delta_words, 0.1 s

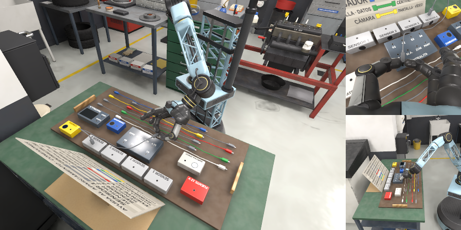R -35 615 533, -65 67 -35, -51 -5 86, 5, tips 0 -16 158, 30 98 175, 0 12 160, -30 98 175. Base. Camera 704, 3 68 73, 100 -5 0

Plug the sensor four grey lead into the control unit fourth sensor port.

R right 0 close 5t500514491i500496502m500477485r500497501 B500500500
